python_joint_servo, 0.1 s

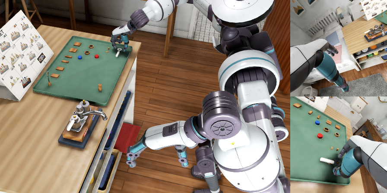R joints 118 72 -92 123 48 -77 80, 685 -368 873, 0 -1 -100, 91 -41 0, 24, tips 21 28 153, 22 89 155, 9 54 93. L joints 15 78 72 104 87 -108 3, 451 679 1229, 1 0 -100, -100 0 -1, 119, tips 21 14 152, 30 -130 154, 6 -130 154. Torso joints 351. Camera 505 1172 1927, 0 -73 -68, -100 -6 6
right.servo_j([2.058, 1.263, -1.610, 2.142, 0.845, -1.346, 1.402])
right.gripper.move(0.024)
right.move_thumb(0.021, 0.028, 0.153)
right.move_index(0.022, 0.089, 0.155)
right.move_middle(0.009, 0.054, 0.093)
left.servo_j([0.265, 1.364, 1.257, 1.817, 1.525, -1.878, 0.054])
left.gripper.move(0.119)
left.move_thumb(0.021, 0.014, 0.152)
left.move_index(0.030, -0.130, 0.154)
left.move_middle(0.006, -0.130, 0.154)
torso.move(0.351)

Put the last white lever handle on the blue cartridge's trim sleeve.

right.servo_j([2.046, 1.261, -1.613, 2.140, 0.833, -1.337, 1.409])
right.move_thumb(0.022, 0.028, 0.153)
right.move_middle(0.009, 0.055, 0.093)
